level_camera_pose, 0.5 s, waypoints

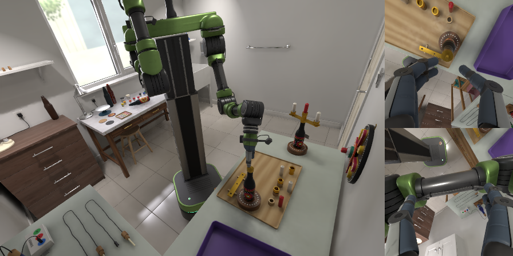R -241 114 902, 0 100 0, 28 0 -96, 126, tips 0 -75 146, 12 74 147, -12 74 147. L 184 588 613, 2 100 3, -33 3 -94, 39, tips 0 28 145, 12 -28 147, -12 -28 147. Base. Camera 1662, -7 53 85, 99 13 0
R440528476500600500528500404126t500500500i500500500m500500500 L546647403502600503467503406039t500500500i500500500m500500500 B500500500

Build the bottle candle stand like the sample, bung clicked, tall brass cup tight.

L531640403503600502431504428040t500501500
